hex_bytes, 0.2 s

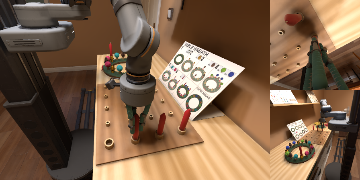R 13 367 301, 0 100 0, 36 0 -93, 22. Base. Camera 457, 2 56 83, 100 -3 0

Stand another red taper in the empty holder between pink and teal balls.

8077C663C800800800DC7800800800
